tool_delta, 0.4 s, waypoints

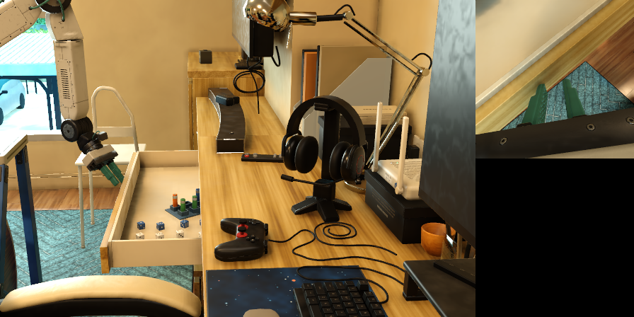R -391 620 1733, 64 71 -31, -43 0 -90, 25. Camera 651, 0 30 95, 100 0 0

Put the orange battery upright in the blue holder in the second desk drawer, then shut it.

R554455556500503500501
